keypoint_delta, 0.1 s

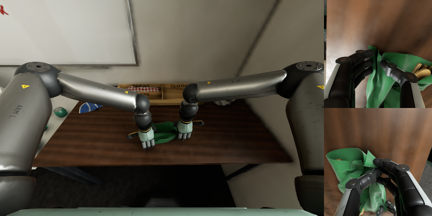R 116 568 326, 0 100 -1, 7 -1 -100, 0, tips 0 -2 143, 23 -1 144, 0 13 148, -23 0 143. L -84 599 300, 0 100 0, -30 0 95, 13, tips 0 14 142, 23 -17 145, 0 -17 145, -23 -17 145. Base. Head 0 46. Camera 616, 0 72 69, 100 0 0

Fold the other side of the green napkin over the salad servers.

R500500500t500511494i500500500m500485495r500500500 L500503500495499513503499488t500508502i500495503m500495503r500496503 B500500500
